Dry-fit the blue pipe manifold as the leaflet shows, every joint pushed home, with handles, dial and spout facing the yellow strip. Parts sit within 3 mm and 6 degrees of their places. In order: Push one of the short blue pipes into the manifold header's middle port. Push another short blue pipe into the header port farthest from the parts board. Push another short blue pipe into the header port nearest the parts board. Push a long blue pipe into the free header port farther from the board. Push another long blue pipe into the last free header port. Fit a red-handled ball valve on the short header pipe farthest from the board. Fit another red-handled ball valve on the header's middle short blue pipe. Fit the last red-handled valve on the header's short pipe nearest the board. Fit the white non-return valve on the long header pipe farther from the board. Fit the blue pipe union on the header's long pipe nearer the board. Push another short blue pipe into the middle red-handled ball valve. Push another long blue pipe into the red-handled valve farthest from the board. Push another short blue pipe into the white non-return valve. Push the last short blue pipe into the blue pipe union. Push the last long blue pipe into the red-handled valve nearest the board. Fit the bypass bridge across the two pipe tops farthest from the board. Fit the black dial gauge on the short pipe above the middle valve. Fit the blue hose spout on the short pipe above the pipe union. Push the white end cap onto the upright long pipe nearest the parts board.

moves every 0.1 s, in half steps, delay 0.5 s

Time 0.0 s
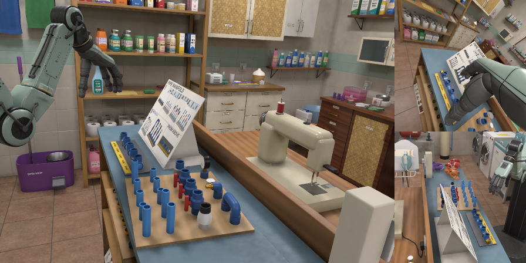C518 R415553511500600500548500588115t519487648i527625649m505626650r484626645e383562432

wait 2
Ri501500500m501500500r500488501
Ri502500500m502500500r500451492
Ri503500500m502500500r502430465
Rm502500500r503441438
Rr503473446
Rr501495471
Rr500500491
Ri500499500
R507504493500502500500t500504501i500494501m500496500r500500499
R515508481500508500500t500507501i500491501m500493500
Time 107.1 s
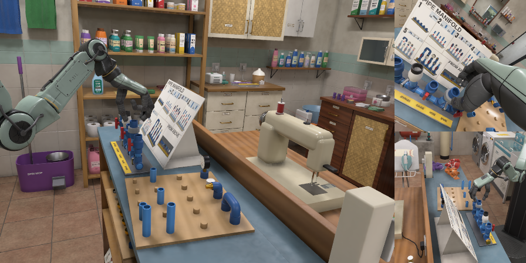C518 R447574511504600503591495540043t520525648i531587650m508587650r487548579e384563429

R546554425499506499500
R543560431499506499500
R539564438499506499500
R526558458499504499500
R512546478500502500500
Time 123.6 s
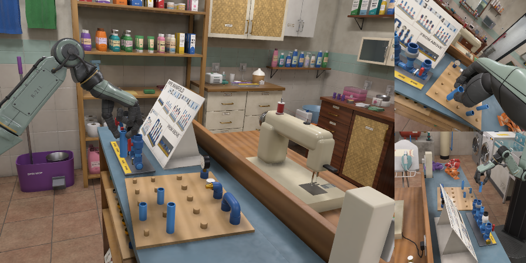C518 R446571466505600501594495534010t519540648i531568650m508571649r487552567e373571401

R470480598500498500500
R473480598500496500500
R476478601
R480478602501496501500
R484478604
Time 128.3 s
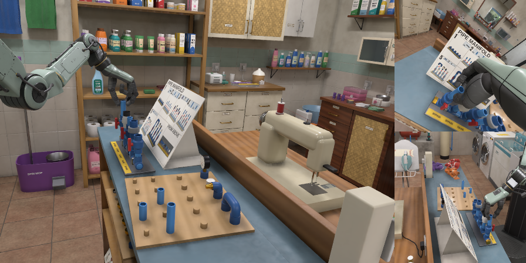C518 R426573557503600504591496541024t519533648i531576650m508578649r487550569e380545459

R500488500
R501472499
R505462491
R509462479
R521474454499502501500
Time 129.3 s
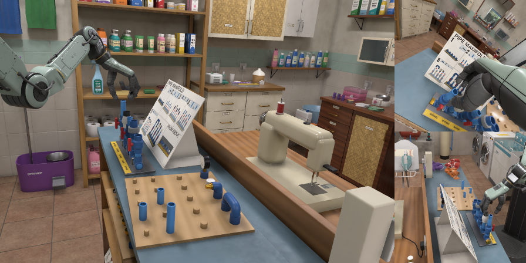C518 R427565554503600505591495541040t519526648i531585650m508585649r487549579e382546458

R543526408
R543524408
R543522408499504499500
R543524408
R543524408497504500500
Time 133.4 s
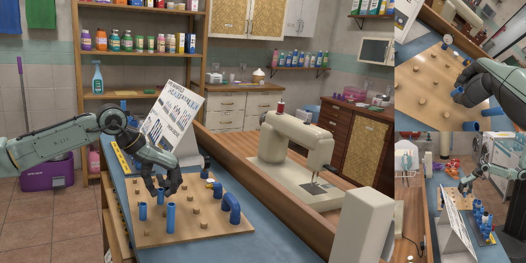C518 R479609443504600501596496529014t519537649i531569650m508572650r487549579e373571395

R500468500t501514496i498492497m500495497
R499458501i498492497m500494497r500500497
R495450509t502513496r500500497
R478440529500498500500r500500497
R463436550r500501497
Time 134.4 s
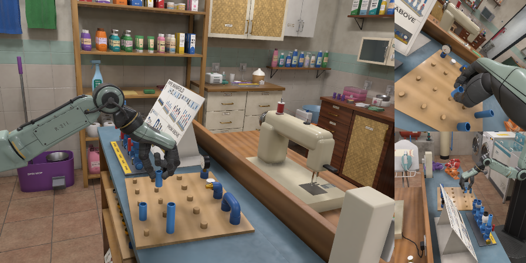C518 R476594448504600501595495530011t518539648i531567650m508571649r487549573e375571397

R441470579501496501500r500501499
R443472581501496501500
R446472584501496501500
R447472585500496503500
R451470586499496501500
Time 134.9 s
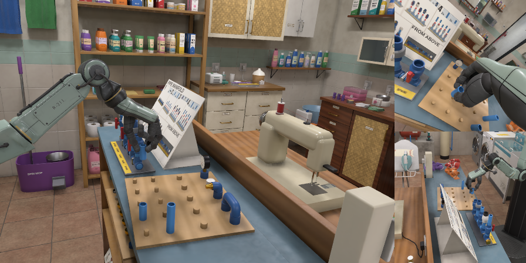C518 R460584468505600501594495532010t518540648i531567650m507571649r487550568e376571402

R456470587500496500500
R460472589501496501500
R466472591501496501500
R471470594
R480472597501496501500
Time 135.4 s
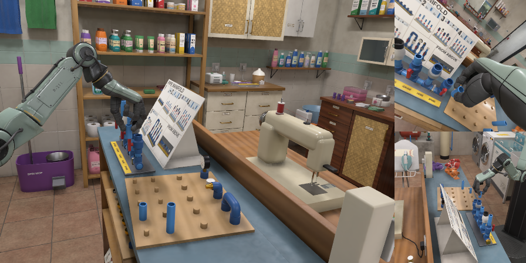C518 R445576491504600501594496535010t518540648i531567650m507571649r487551567e379568413

R490472598
R493474598500496500500
R494480594
R495494572503498500500
R497506547
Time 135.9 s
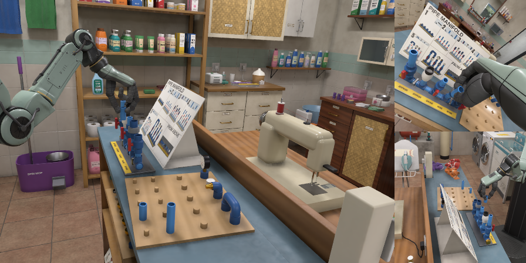C518 R435568517504600501592496538010t518540648i531567650m507571649r487551567e381562433

R502508521503498500500
R502502504
Rt504516495i498492497m500493497
Rt504513497i498493498m500494498
hold
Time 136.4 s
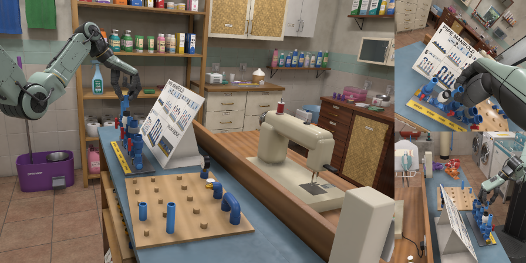C518 R433563541504600501591496540010t518540648i531567650m507571649r487551567e383550452

hold
Rt502513496
hold
hold
R500508500503500506500
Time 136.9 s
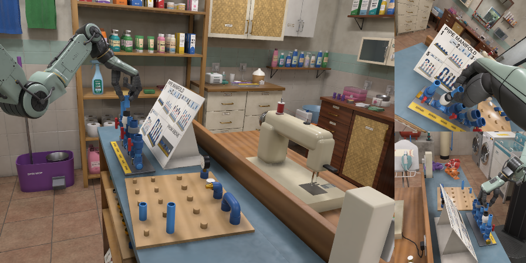C518 R433564543504600502591496541011t520540649i531568650m508571649r487551567e383549453

R501516499506500508500
R503518497
R501518499501500501500
R500516500
R499516501
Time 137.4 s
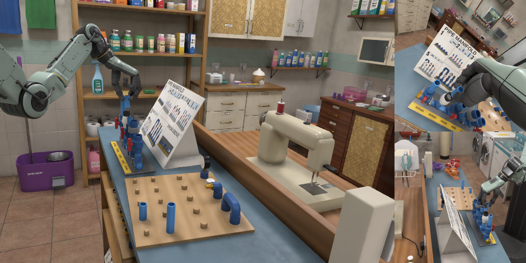C518 R433564543503600502591496541011t520540649i531568650m508571649r487551567e383549453

R499516501
R499518499
R499518499
R500516500
R500508500
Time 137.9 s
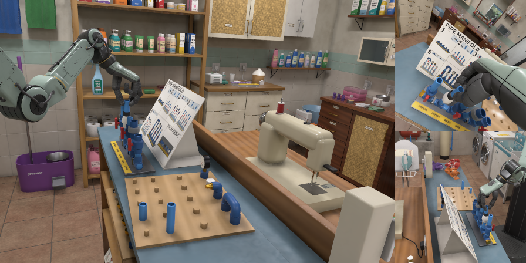C518 R433569542500600504591498541011t520540649i531568650m508571649r487551567e384551450

Rt501515495i498491496
Rt501517495i498490496m500493497
Rt502519494i498489496m500492497
hold
Rt502514496i498492497m500494497
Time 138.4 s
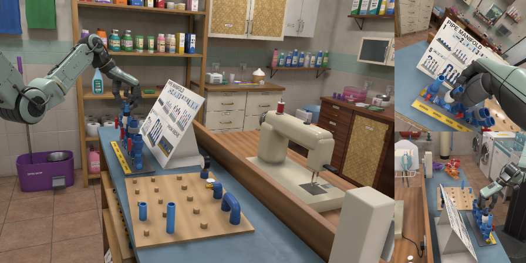C518 R433573543500600505591498541010t519539649i531568650m508570649r487551567e383552449

R500502500t501505499i499498499m500498499
R500500500t500499500i500501500m499500500
Rm500501500
R500500500i500501500
Rt500500499m500501500
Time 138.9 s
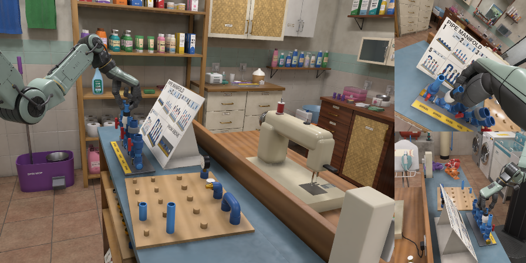C518 R433573542500600505591498541010t519539648i531567650m508570649r487551567e383552449

Rt500497500i500503500m500503500
Rt500493500i500509499m500508500r500499503
Rt501491500i499515499m500511500r500498507
Rt501491500i499514500m500510500r500497508
Rt501495500r500498507
Rt500499500i500502500r500500505
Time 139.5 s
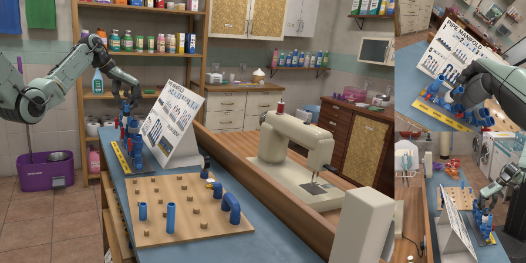C518 R433573542500600504591498541015t519537648i532569650m508572649r487551567e383552449

R500496500
R500484500r500500502
R501470499
R503462489
R508464474
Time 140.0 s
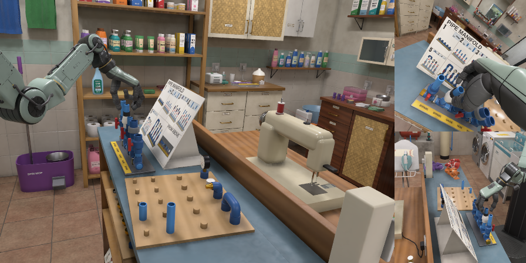C518 R433573542500600504591498541039t519527648i531585650m508585649r487548576e383552449

R517480444500502500500
R525498419
R530514407497504500500
R530522404497504500500
R530526404
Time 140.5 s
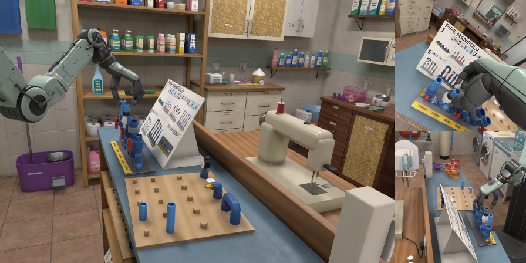C518 R433566541500600505591498541039t519527648i531585649m508585649r487548579e384552450

R530528404499502499500
R530528404499504499500
R529526406
R529526406497504500500
R530526404
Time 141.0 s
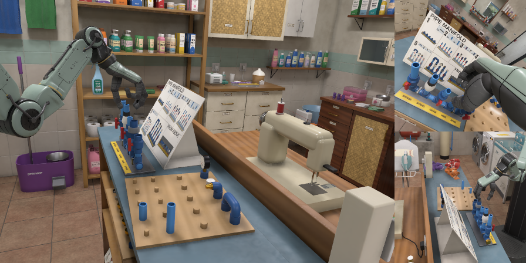C518 R440567520500600504592498539039t519527648i531585649m508585649r487548579e385559437

R529526406497502497500
R529526406497504497500
R529526406499504499500
R530526404
R530526404499504499500
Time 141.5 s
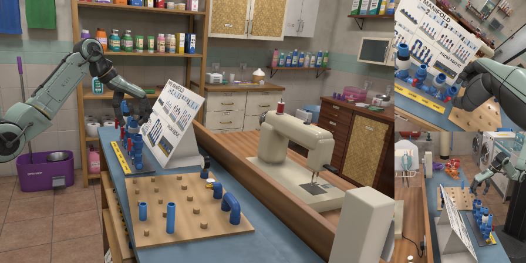C518 R448574494501600504593498536039t519527648i531585649m508585649r487548579e382567417

R529526406
R529526406497504497500
R529526406
R529526406
R530528407499504499500
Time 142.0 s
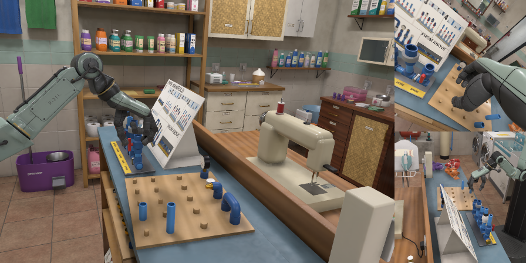C518 R457582464502600503594497534039t519527648i531585649m508585649r487548579e373571399

R529536412
R523544420499504499500
R516544446
R508538471
R504524490
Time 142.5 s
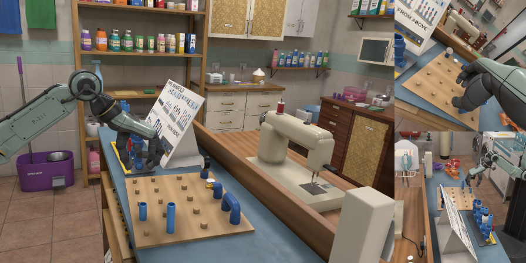C518 R464589441503600502595496532039t519527648i531585649m508585649r487548579e366572392

R501508499
R500500500499500499500
hold
hold
hold
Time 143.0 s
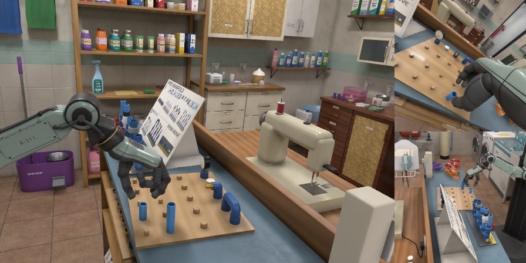C518 R470600422503600502595496529039t519527648i531585649m508585649r487548579e361571391

hold
R500512503t500503500i500498500m500498500
R500526503t500504500i500497500m500496500
R499532501t500504500
R499530501t500504500i500497500m500496500
R500522500t500503500i500497500m500496500
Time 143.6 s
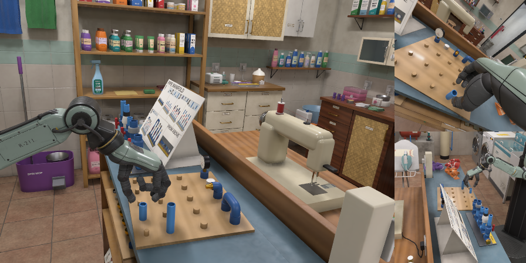C518 R470601422504600501595496529039t519527648i531585649m508585649r487548579e360571391

R499512499t500503500m500496500
R500504500t500503500i500497500m500496500
Rt500503500i500497500m500496500
Rt500503500m500496500
Rt500503500i500497500m500496500
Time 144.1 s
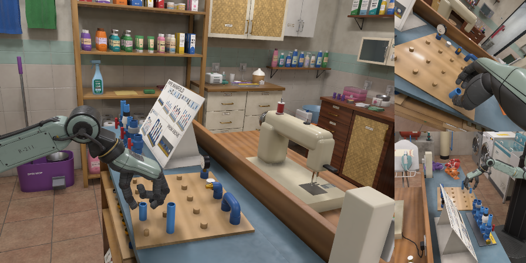C518 R470608423504600501595496529029t520533648i531581649m508580649r487548579e358571391

Rt500504500i500497500m500496500
Rm500496500
Rt500499500i500497500m500499500
Ri500497501m500501500
Ri500497501
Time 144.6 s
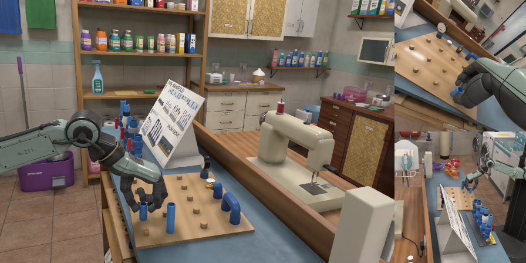C518 R470609423504600501595496529020t520536648i531577649m508575649r487548579e358571391

Ri500496500
Ri500494500
Ri500494500
R500498500t500504499i499498499m500498499
R500484500t500509498i499498498m500496499r500501497
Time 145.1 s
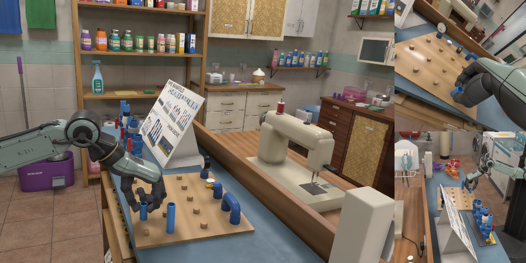C518 R470609423504600501595496529016t520537649i531573650m508572650r487548579e358571391

R499468501t501510497r500500496
R496460513t501509498i499497499m500496499
R492460529500498500500t501510498i499495499m500495498r500500497
R486458556t501511497i499494498m500493497r500500497
R481454578499496501500t501513496i499493497r500500497
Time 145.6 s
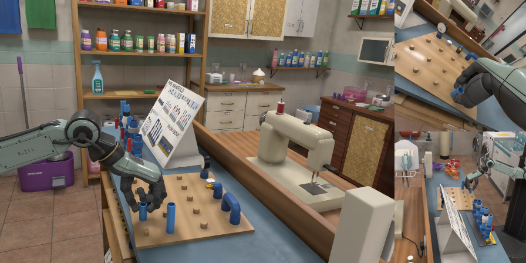C518 R470608423504600501595496529014t520537649i531567651m508572650r487548579e358571391

R477454591t501512497i499494498r500501497
R476458593500496500500t501513496i499494498m500492497r500501497
R476460593t501515495i498493497m499491496r500501497
R476458593501496501500t501516495r500501497
R476458593501496501500
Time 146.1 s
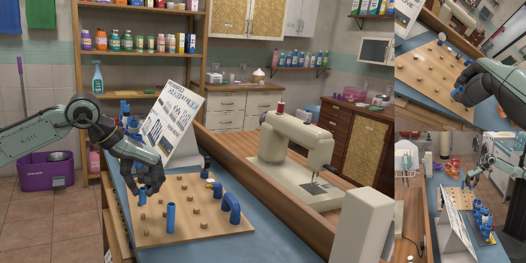C518 R468597432504600501595495531011t520540648i531568650m508572650r487549573e363572391

R477460594501496501500r500501498
R477460594501494501500
R476458593
R476460593501496501500
R476460593501496501500
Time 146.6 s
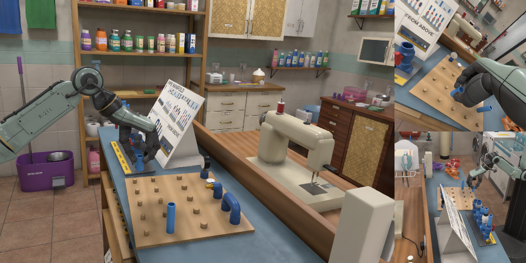C518 R461586455505600501594496533010t520540648i530567649m507572650r487550569e371571396

R476458593500496500500
R476458593500496500500
R476462593501496501500
R477468588501496501500
R482482568501496499500
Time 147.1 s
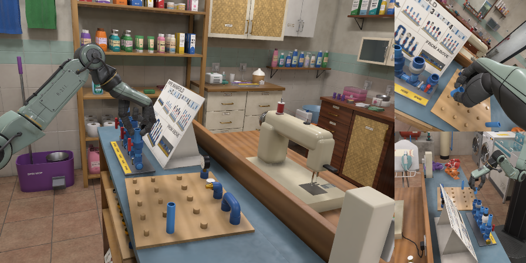C518 R454574484504600501593496537010t520540648i530568649m507571649r487551567e383567415

R489498547
R495504523t500513496i499495498m500492496r499501500
R499500504t500510497i500496499m500493497
hold
hold
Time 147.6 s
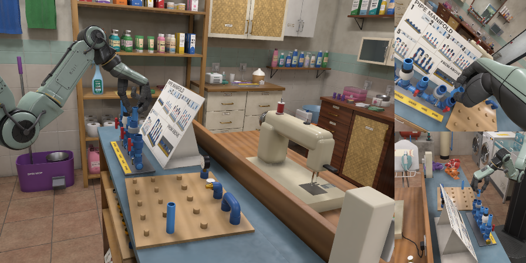C518 R448564507504600501592496540010t520540648i530567649m507571649r487551567e387561431

hold
hold
R500500500
hold
hold
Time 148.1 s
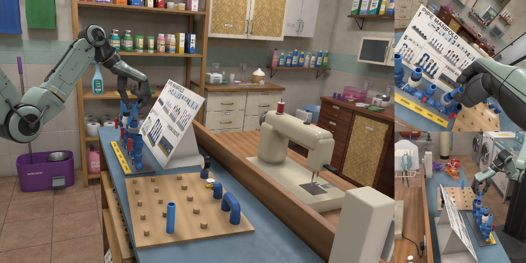C518 R446564513504600501591495541010t520540648i531568649m507571649r486552567e387560434

R497508503494500503500
R496516504490500505500
R497518503
R499518501
R500516500
R500514500
R500516500
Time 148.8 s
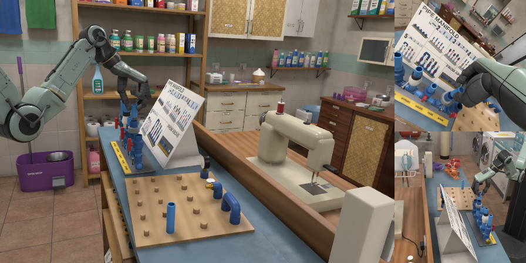C518 R446565513503600499591498541010t520540648i531567649m507571649r486552567e387559435

R500520500
R500518500
R500514500
R500508500
Rt500513496m500493496
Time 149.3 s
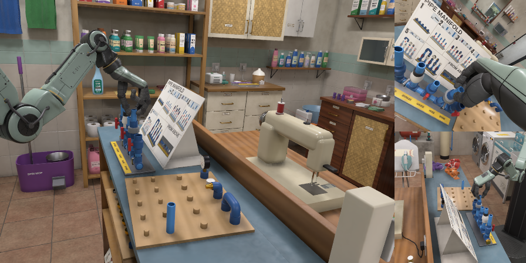C518 R446570514502600497591499541010t520540648i531567649m507571649r486552567e386560434

Rt500515495i499496498m500492496
Rt501516495i498495498m500491496
Rt500512496i499496498m500493497
R500502500t500504499i500498500m500497499
R500500500t500499500i501500500m500501500
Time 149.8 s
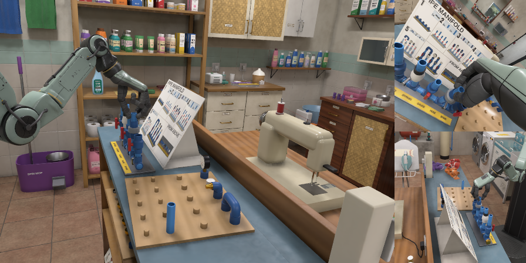C518 R445573514503600498591499541010t520540648i531567649m507571649r486552567e386561433

R500500500i500501500
Rt500499500i500501500m500501500
Rt500499500i500502500m500501500
Rt500497500i500504500m500503500
Rt500493500i500510500m500508500r500499503
Rt500490500i500513500m500511500r501497507
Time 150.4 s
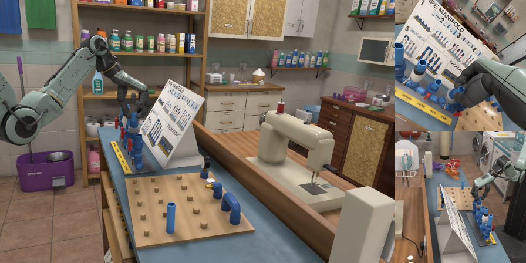C518 R445573514502600497591499541012t519539648i531568649m507572649r486552567e386561433

Ri500512501m501509501r501497508
Rm501504501r501498508
R500496500
R500482500r500500503
R501468499r500500502
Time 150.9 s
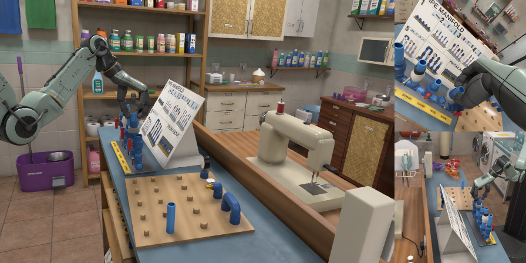C518 R445573514502600497591499541021t519535648i531573649m507577649r486552568e386561433

R505462486
R512464470
R525480441500502500500
R536500416501504501500
R541516404501504501500
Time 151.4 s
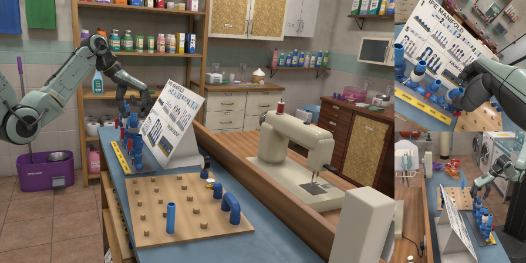C518 R446571514503600497591499541039t519527648i531585650m508585650r487548578e386560434

R541522404
R540526406500502500500
R540526406501504499500
R540526403500504497500
R540526403499504499500
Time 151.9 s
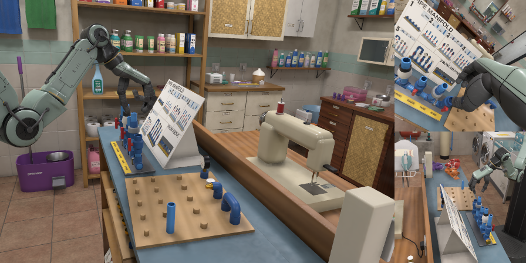C518 R452565499502600498592499539039t519527648i531585650m508585650r487548580e388563426

R540526406500504500500
R540526406501504499500
R540526406
R540526403500504500500
R540526403
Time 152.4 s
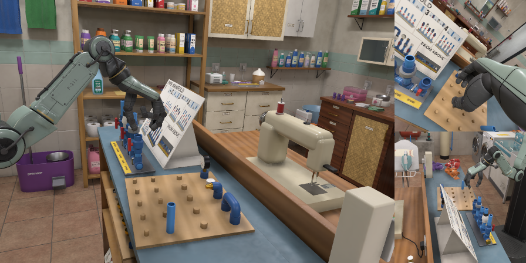C518 R462572475503600499593498537039t519527648i531585650m508585650r487548580e385568412

R541526404499504499500
R541526404500506497500
R540526406
R539528407500504500500
R536530413
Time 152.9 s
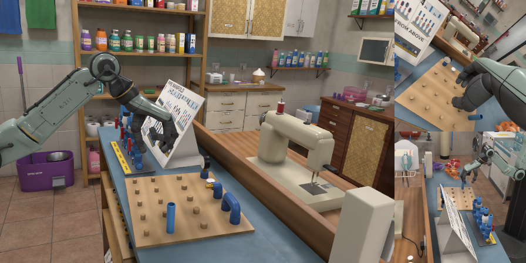C518 R475580445502600501594498534039t519527648i531585650m508585650r487548580e381570399

R527532434499502499500
R517530459
R508518483499502499500
R501506496
hold
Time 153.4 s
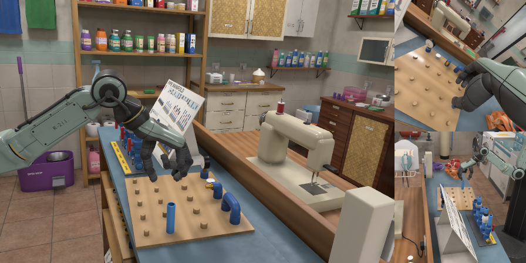C518 R485586421503600502595497531039t519527648i531585650m508585650r487548580e381570394

hold
hold
hold
hold
R501512501t500502501i499495500m500497500
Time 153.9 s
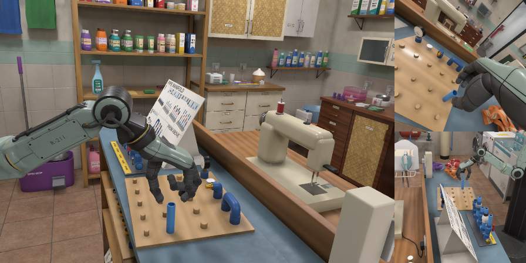C518 R489592411503600501595496530039t519527648i531585650m508585650r487548580e381570393

R501524501501500499500t500504501i499494500m500495500
R500530500t500504500i500494499m500495500
R500530500t500506500i500494500m500495500
R500522500t500505500i500495500m500495500
R500510500t500504500i500495500m500495500
R500504500t500505500i500494500m500495500
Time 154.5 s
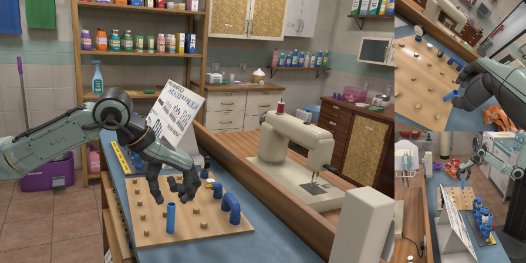C518 R489595411504600501595496530034t519529649i531581650m508582650r487548580e380571393

R500502500t500505500i500495500m500495500
Rt500505500i500495500m500495500
Rt500501500i500496500m500495500
Rt501507498i499496499m500497499r500500499
Rt501515495i499494497m499495497r500500497
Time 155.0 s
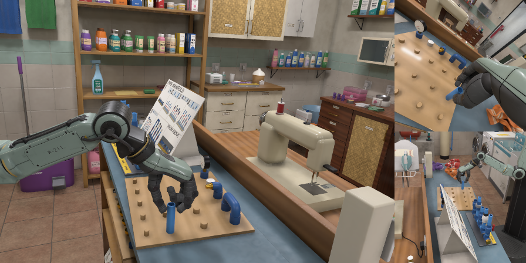C518 R489600411504600502595496530020t519535649i531574650m508575650r487548580e378571393

Rt502522493i498492496m499493496r500500496
Rt502519494m499492496r500500496
R500496500t502519494i498490497m500491496r500500496
R500484500r500500497
R499470501r500500497
